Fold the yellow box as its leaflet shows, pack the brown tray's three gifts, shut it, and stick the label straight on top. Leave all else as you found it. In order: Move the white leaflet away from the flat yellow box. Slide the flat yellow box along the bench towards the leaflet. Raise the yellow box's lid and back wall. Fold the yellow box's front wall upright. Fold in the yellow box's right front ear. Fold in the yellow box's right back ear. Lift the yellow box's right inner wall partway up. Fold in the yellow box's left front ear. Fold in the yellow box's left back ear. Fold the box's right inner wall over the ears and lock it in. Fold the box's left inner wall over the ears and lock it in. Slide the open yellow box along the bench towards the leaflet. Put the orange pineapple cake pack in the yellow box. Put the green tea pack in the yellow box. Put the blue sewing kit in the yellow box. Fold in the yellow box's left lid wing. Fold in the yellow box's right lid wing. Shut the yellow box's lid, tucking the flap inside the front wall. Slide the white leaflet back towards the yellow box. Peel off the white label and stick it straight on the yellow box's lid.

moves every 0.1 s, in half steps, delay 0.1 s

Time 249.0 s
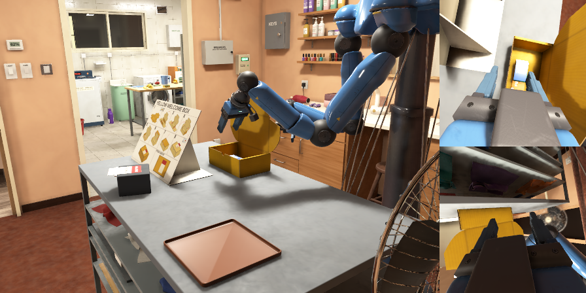C515 R572596640473553419595500468070e654581646 L507569587470582549585500553062e589567551

R500460500e502460498 L500460500e500460500
R502462500e502460498 L502462500e502460500
R502460500e502460500 L502460500e500460500
R500460500e500460500 L500460500e500460500
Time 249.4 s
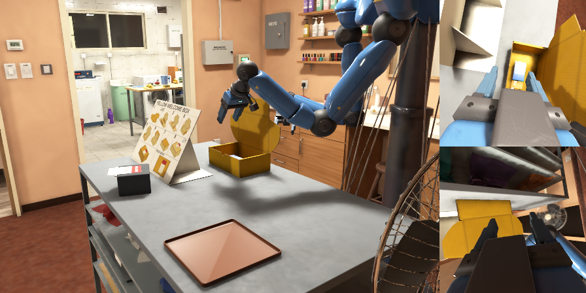C515 R572587640473553419595500468070e654572646 L507560587470582549585500553062e590558551

R500458500e500460500 L500458500e498458500
R500460500e500460500 L500458498e500460500
R500462500e500460500 L500460498e500460500
R500460500e500460500 L500460500e500460500
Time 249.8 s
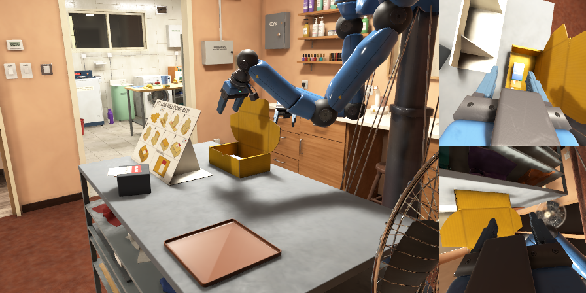C515 R572576640473553419595500468070e654561646 L507550587470582549585500553062e589547551

R500458500e500460500 L500460500e500460500
R500460500e500460500 L500460500e500460500
R500460500e502460500 L500462500e500460500
R500462500e502460498 L502464500e502460500
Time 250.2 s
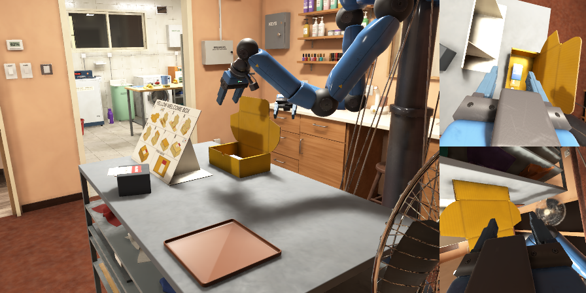C515 R572569640473553419595500468070e654554646 L507542587470582549585500553062e589540551

R500470500e502460498 L502470500e506464500
R502480500e504468498 L500478500e504470500
R502488500e502484498 L500488500e502484500
R500496500
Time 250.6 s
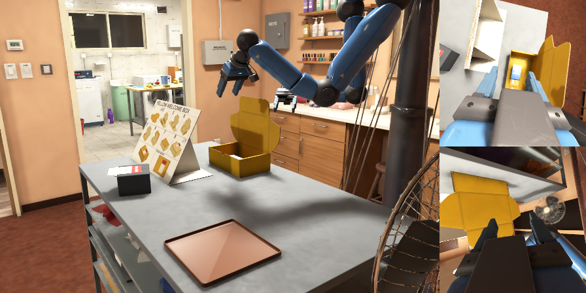C515 R572562640473553419595500469070e654545646 L507536587470582549585500553062e590532550

hold
hold
hold
hold
B501497503
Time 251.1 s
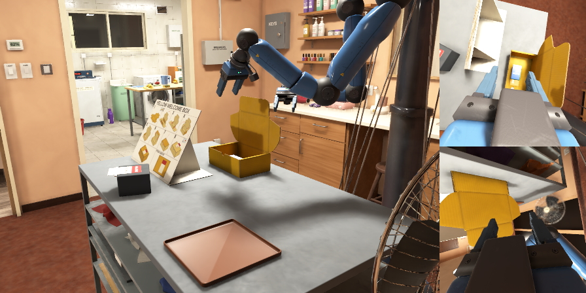C515 R572562640473553419595500468070e654545646 L507535587470582549585500553062e590532550

B503489512
B505478524
B508468535
B512459545
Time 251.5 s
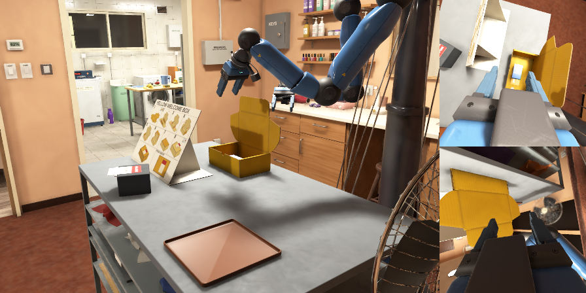C515 R568561642479553418597500475070e649545654 L506535584466582547581500558062e592532555

B515451553
B516445560
R496500501500500500500 B517441565
B519439568
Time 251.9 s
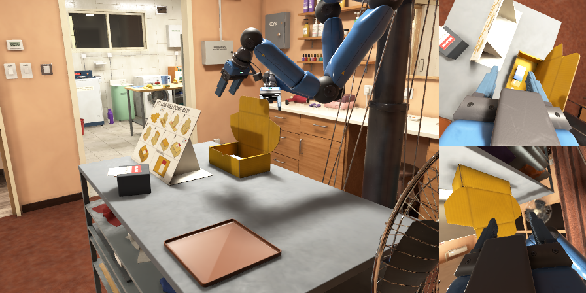C515 R554561650494553415600500493070e632545675 L504535581458582540569500572062e594532567

B519439568
B518441567
B517444563
B515449556
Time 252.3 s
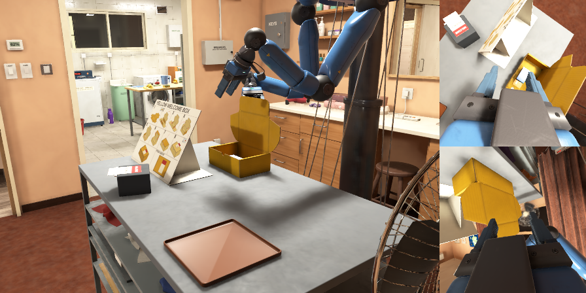C515 R540561653510553416599500511070e615545690 L503535576452582531555500584062e594532577

B513456548
B510465539
R505498496 B507475529
B504485517
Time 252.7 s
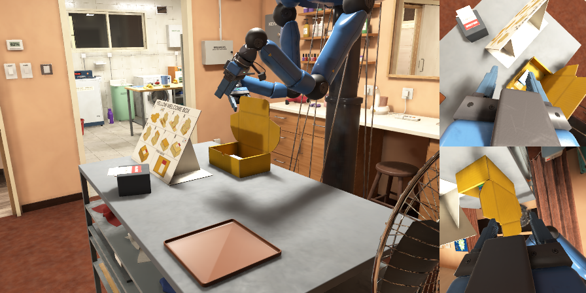C515 R528562654521553418597500525070e596545702 L502535573448582524543500590062e592532587

hold
hold
hold
hold
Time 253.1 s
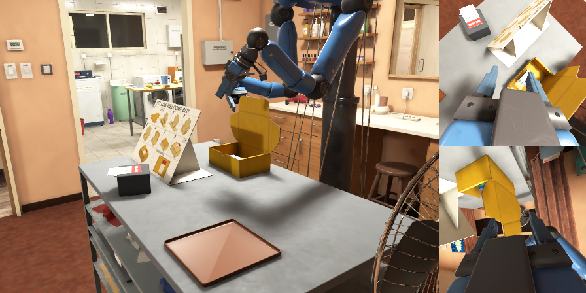C515 R527561653523553418596500527070e592545704 L502535572448582523541500591062e592532589

hold
hold
hold
hold
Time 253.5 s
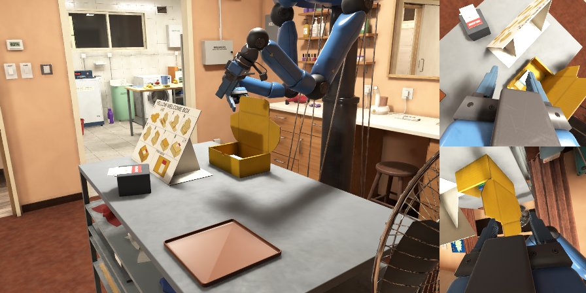C515 R527562653523553418596500527070e592545704 L502535572448582523541500591062e592532589

hold
R508530489501500498500 L508522499515474489466
R514562481502500497500 L510548500532448476500
R513578475500500500500 L509556502537442473500
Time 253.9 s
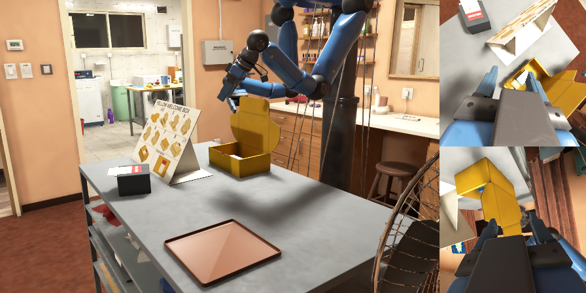C515 R528566652523553419596499527070e593545704 L503539572450583523528490596062e593532589

R508576476498500503500 L510554503539442474500
R503546485 L512554501539440474500
R501516496 L512554501537440473500
L512554501534440470500
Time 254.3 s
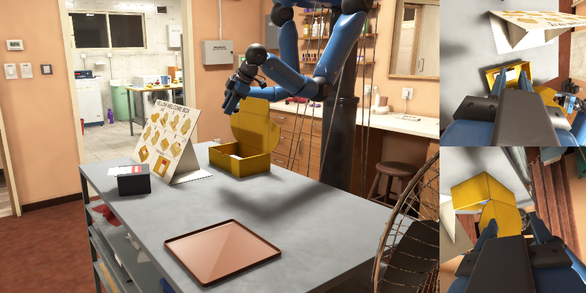C515 R529579647523553418596500527070e595544705 L505551572456586527478461589028e596534590

L512554501533440469500
L510554503531438471500
L512554501531438471500
L512552501533438469500
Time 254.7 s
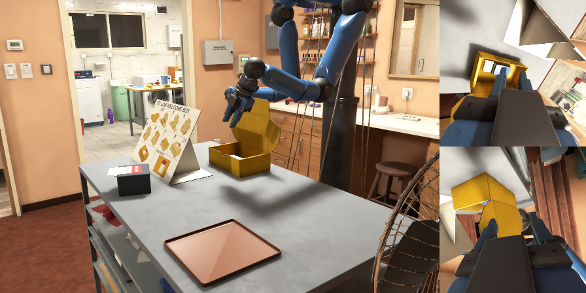C515 R529579647523553418596500527070e595544705 L508564573462588530433452556028e597535591

L512552501531438468500
L512554501528438469500
L512554501526438467500
L512552501525438466500
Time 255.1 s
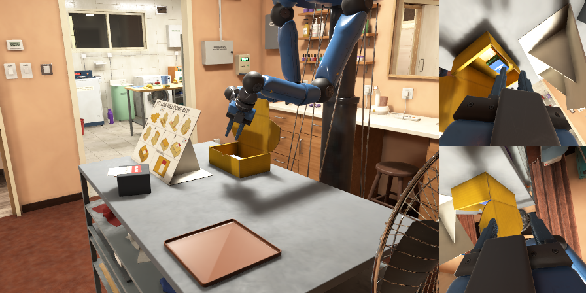C515 R529579647523553418596500527070e595544705 L511578573470589534405468500028e598535591

L510552503524438468500
L510554503524438468500
L510548500523442469500
L506528499514464481500
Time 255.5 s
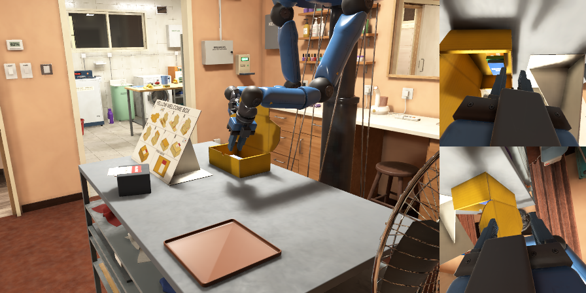C515 R529579648523553418596500527070e595544705 L513590573476589538412496452028e597535590

L503508500505488494500
hold
hold
hold
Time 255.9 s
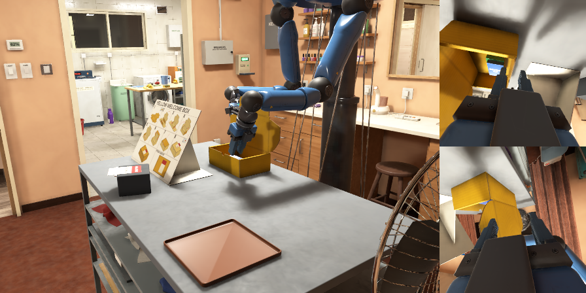C515 R529579648523553418596500527070e595544705 L513591573476589539415500447028e597534590

hold
R500498500
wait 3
R498500503 L494516508
L488534516
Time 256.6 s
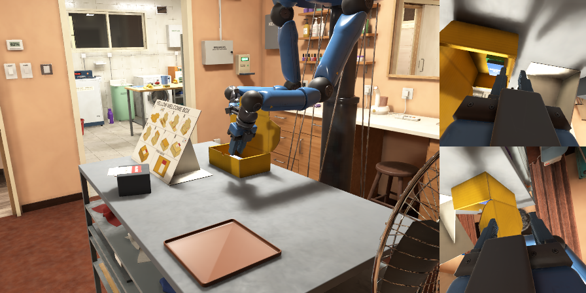C515 R529579648523553418596500527070e595544705 L513591573476589539415500448028e597534590

L489540519
L490540517
L491540516
L492536514498500499472
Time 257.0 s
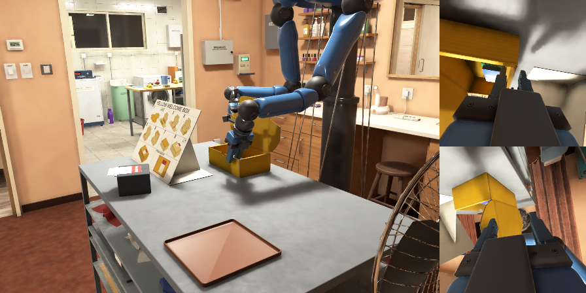C515 R529579648523553418596500527070e595544705 L511600577476589539415500448028e595534590

L494522508
hold
hold
hold
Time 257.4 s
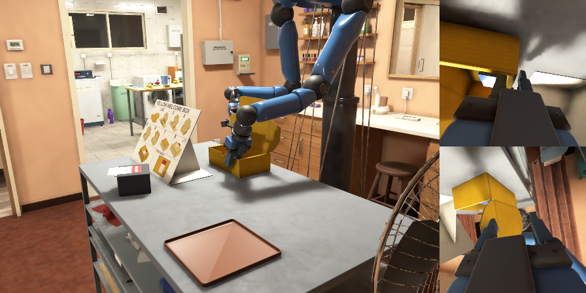C515 R529579648523553418596500527070e595544705 L509604579477589538415500448012e593532590

hold
hold
hold
R496500499502498501500
R475500497502492501500
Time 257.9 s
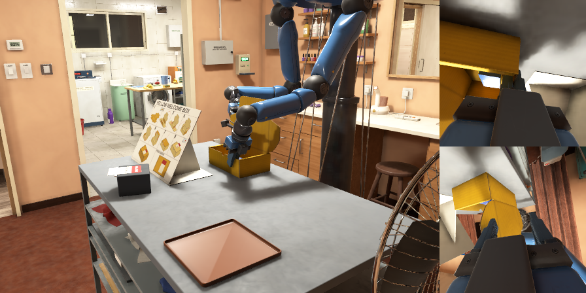C515 R529579648523553418596500527070e595544705 L509604579477589538415500448007e593533590

R457498491500486500500
R455498477498486499500
R462500464500490500500
R475500457500492500500
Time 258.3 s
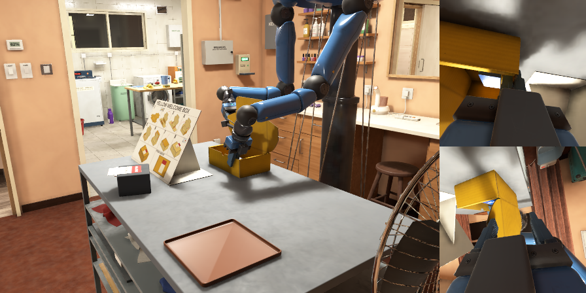C515 R522579645530553421594500535070e583546704 L510604579477589538415500447007e593533590

R491500451500490500500
R505500449500490500500
R516498452500490500500
R527498460500488500500
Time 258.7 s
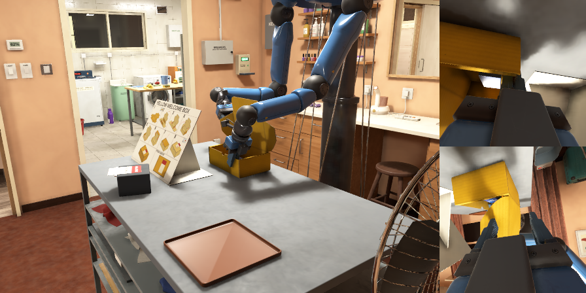C515 R519579634536553423591500542070e574546702 L510604578477589539414500448007e593532590

R536500464499488502470 L500500503500498500500
R541504458
R539504454500498500460
R521502468500498500460
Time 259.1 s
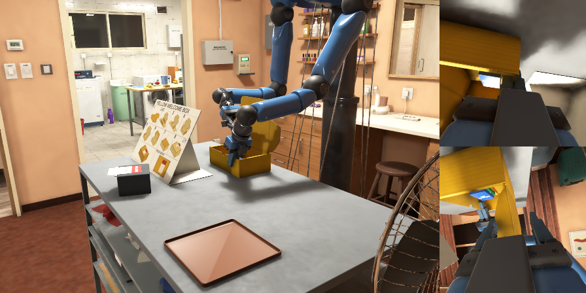C515 R525579626540553425588500548070e575546702 L510604579477589538414500449007e593533590

R502500487500500500460
R492500497498500499460
R492500497498500499460 L499500502502498501521
R496500499500500500470
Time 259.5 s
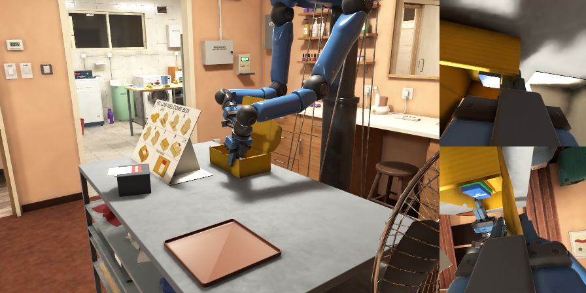C515 R527580621541553426588500548030e575546701 L510604579477589538414500448007e593533590

hold
hold
L500498500500500500500
hold
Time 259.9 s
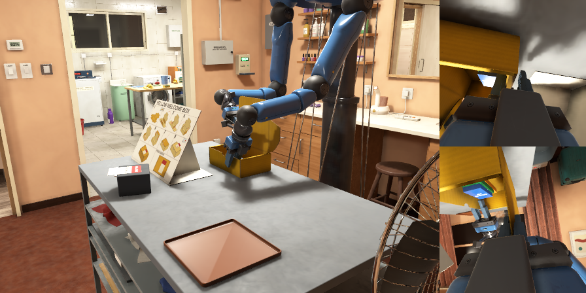C515 R526580621540553425588500548010e574546701 L510604579476589539415500448028e593533591

hold
L500500500
L501496498
L507476490
L510454483
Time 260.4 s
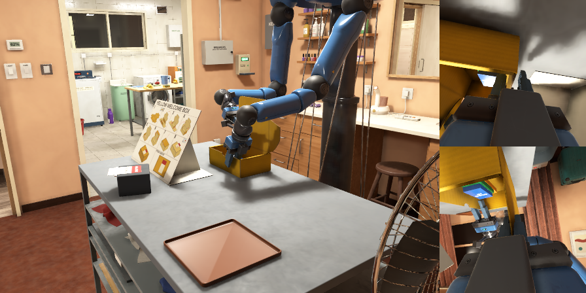C515 R526580621540553425588500548010e574546701 L510604579476589539415500448028e593533590

L513444479
L516442475497498500540
L529440464485494504540
L543438452471490509540
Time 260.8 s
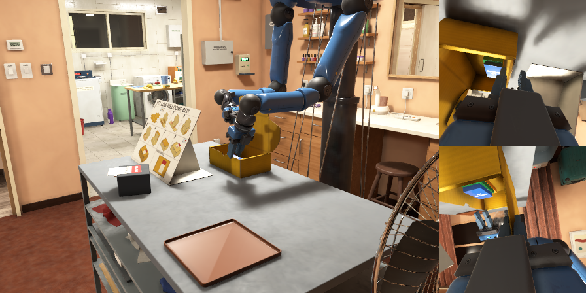C515 R526580621540553425588500548010e574546701 L512592574476590537415499447028e597534590

L559440447465486511540
L573446447459486512529
L589468464472490514500
L602494483494500515500
